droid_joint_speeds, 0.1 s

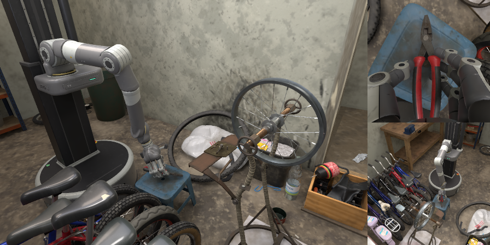R joints -10 87 12 101 26 -36 56, 511 185 302, 35 11 -93, 56 -82 11, 47, tips 0 -42 175, 30 19 180, 0 28 176, -30 11 177. Torso joints 578. Camera 1278 -492 1125, -58 68 -46, 78 63 -6

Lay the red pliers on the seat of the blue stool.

[-0.05, 0.13, -0.03, -0.13, 0.04, -0.02, -0.01, 0.79, 0.000, 0.000, 0.000, 0.000, 0.000, 0.000, 0.000, 0.000, 0.000, 0.000, 0.000, 0.000, 0.000]
